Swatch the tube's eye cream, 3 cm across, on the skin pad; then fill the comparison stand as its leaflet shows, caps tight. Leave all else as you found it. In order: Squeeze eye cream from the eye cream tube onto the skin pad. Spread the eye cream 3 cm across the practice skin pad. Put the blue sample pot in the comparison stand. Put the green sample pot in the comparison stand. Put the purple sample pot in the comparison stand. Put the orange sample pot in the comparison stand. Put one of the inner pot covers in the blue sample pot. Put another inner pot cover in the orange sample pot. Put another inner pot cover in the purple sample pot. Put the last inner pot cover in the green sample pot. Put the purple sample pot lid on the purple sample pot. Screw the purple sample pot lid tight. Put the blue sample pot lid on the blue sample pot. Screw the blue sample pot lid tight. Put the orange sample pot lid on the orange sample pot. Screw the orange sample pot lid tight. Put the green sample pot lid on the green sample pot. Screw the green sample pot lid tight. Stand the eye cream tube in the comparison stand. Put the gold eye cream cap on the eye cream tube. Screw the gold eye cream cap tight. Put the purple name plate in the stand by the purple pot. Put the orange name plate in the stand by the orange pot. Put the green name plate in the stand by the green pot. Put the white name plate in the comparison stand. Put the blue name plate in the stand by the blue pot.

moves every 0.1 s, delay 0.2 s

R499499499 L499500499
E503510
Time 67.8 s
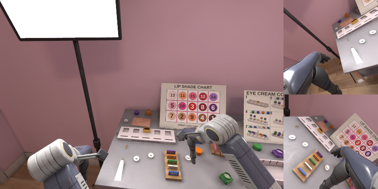C527 R552619349500600500485500599096t515488623i521606624m504606625r487607622l472604602e600617282 L452620326500600500515500401096t515512623i521394624m504394625r487393622l472396602e500616262 E492526

E511535
E521565
E528586
E528587
E522567
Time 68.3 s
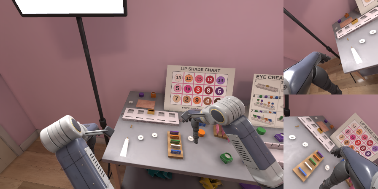C540 R561613347500600500492500600096t515488623i521606624m504606625r487607622l472604602e604611276 L460615331500600500508500400096t515512623i521394624m504394625r487393622l472396602e503610264 E496539

hold
hold
hold
hold
hold
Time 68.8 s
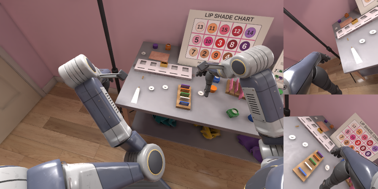C553 R570608344500600500500500600096t515488623i521606624m504606625r487607622l472604602e607606271 L468610336500600500500500400096t515512623i521394624m504394625r487393622l472396602e505605266 E500553

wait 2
R499498499 L499498499
R499494499e500495500 L499494499e500494500
R499488499e500488500 L499488499e500488500
R499482499e500483500 L499482499e500483500
R499477499e500479501 L499478499e500479501
R499473499e501476503 L499474499e501476503
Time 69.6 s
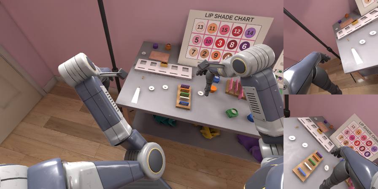C553 R570608344500600500500500600096t515488623i521606624m504606625r487607622l472604602e607605271 L468609336500600500500500400096t515512623i521394624m504394625r487393622l472396602e505603266 E500553

R499475499e501477503 L499475499e501477503
R499478499e500479501 L499478499e500479502
R499479499e500480500 L499480499e499480500
R499479499e500480500 L499480499e500480500
R499479499e500480500 L499479499e500480501
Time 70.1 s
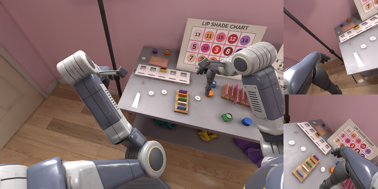C553 R570606344500600500500500600096t515488623i521606624m504606625r487607622l472604602e608604272 L468608336500600500500500400096t515512623i521394624m504394625r487393622l472396602e506603267 E500553

R499479499e500480500 L499479499e500480501
R499480499e499481499 L499481499e500481499
R499479499e500480500 L499480498e500480500
R499479498e500480500 L499479498e500480501
R499480498e500481500 L499480499e500480500
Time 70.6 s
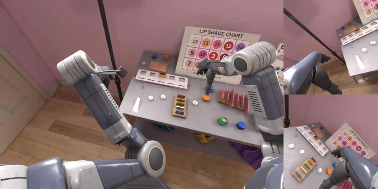C553 R570606344500600500500500600096t515488623i521606624m504606625r487607622l472604602e608604272 L468608336500600500500500400096t515512623i521394624m504394625r487393622l472396602e506603267 E500553

R499481499e500481499 L499481499e500481500
R499480499e500481500 L499481499e500481500
R499479499e500480501 L499480499e500480501
R499481499e499481499 L499482499e499481500
R499487499e498484496 L498487499e498484496
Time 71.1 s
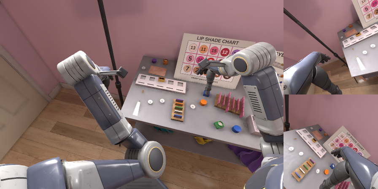C553 R570606344500600500500500600096t515488623i521606624m504606625r487607622l472604602e608604272 L468608336500600500500500400096t515512623i521394624m504394625r487393622l472396602e506603267 E500553

R499493499 L498493499
L499497499
hold
hold
hold
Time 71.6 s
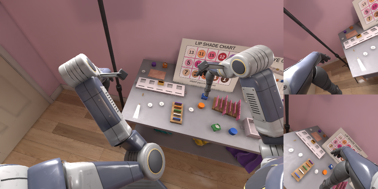C553 R570608344500600500500500600096t515488623i521606624m504606625r487607622l472604602e607606271 L468609337500600500500500400096t515512623i521394624m504394625r487393622l472396602e505605266 E500553

hold
B502498499
B508493494
B517485488
B526478483
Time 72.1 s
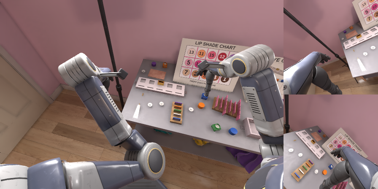C553 R570607344500600500500500600096t515488623i521606624m504606625r487607622l472604602e609606272 L468609337500600500500500400096t515512623i521394624m504394625r487393622l472396602e507605267 E500553

B534471478
B540465474
B544461471
B546459469
B547458468
